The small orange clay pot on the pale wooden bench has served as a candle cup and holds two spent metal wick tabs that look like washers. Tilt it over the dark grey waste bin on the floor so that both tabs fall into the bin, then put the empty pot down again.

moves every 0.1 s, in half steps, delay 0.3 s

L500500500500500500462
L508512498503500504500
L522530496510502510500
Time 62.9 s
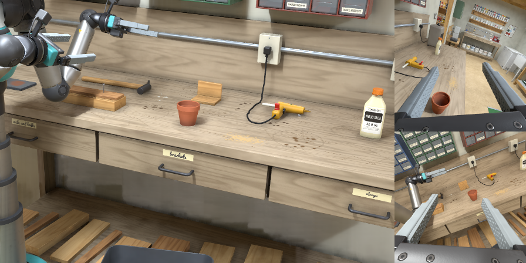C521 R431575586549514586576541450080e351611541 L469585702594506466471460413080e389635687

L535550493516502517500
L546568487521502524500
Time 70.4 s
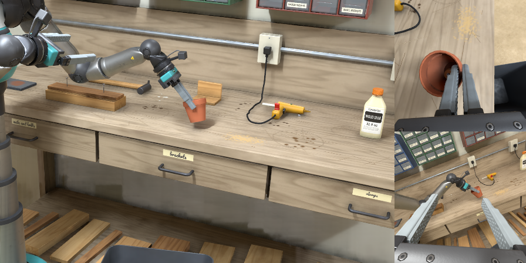C521 R431575586549514586576541450080e351611541 L506640679565575487480500402006e408622704

hold
hold
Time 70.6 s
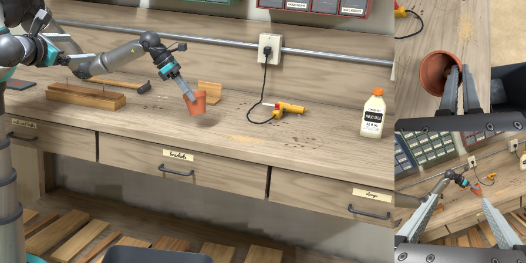C521 R431575586549514586576541450080e351611541 L506634678565575487480500402006e410620706

L497494476500502500500
L494486448500504500500e516494489
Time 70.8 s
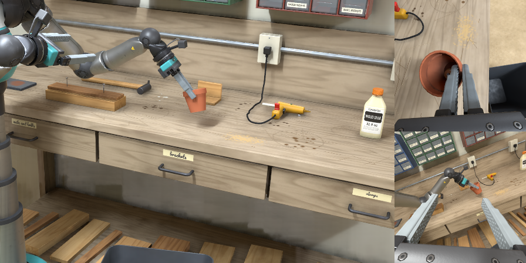C521 R431575586549514586576541450080e351611541 L506633677565575487480500402006e411619706

L490480420500510500500e524488487
L486480403500514500500
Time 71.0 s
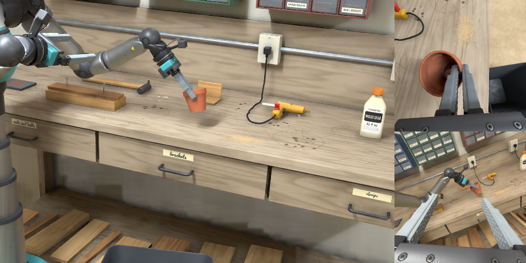C521 R431575586549514586576541450080e351611541 L506633677565575487480500402006e411619706

L482484393498516500500
L480486390494516501500e524492467
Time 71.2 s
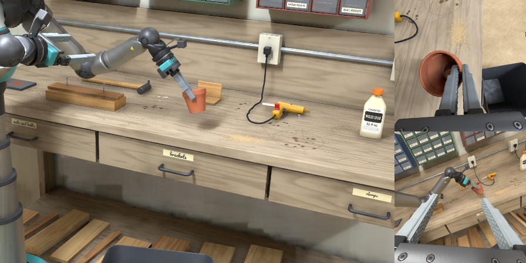C521 R431575586549514586576541450080e351612541 L505631670564575485478500403006e412619705

L478494392489512504500e520492465
L477506395485508507500e510504451
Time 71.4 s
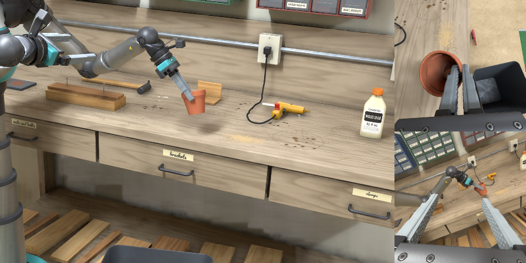C521 R431575586549514586576541450080e351612541 L504629659563575481472500404006e415618702

L474522393480504510500
L473534399476500513500e495516454
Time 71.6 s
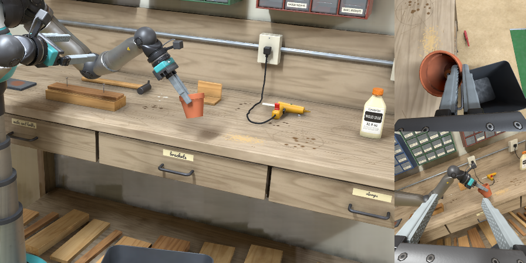C521 R431575586549514586576541450080e351612541 L502628647561575476467497406006e418617698

L473544406472496514500e491516465
L472554412471492516500e480520463
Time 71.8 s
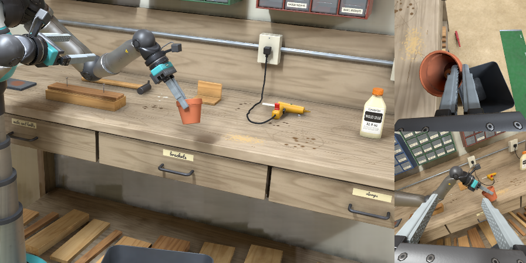C521 R431575586549514586576541450080e351611541 L499630635558576470465490407006e419617693

L473562416469492519500
L474564424469492519500
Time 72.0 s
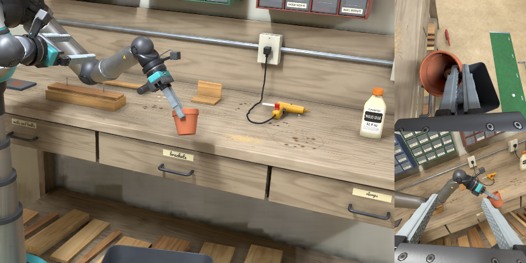C521 R431575586549514586576541450080e351612541 L497634624555575463466479408006e419619687

L477560435467492517500
L481558445467492517500
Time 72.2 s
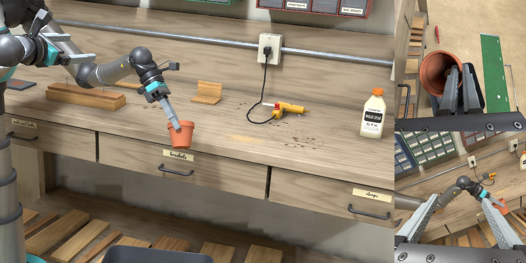C521 R431575586549514586576541450080e351611541 L494640615551574456471467410006e417621683

L485550454469492517500
L486544460469490517500
